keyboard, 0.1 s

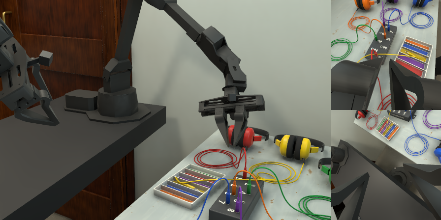R -193 182 562, 35 81 46, 39 32 -86, 66. L 149 317 742, -7 73 -68, -92 22 32, 12. Camera 416, 0 31 95, 100 0 0

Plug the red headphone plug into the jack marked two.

L> d7 f3 s1 k2 q5 j4 x1
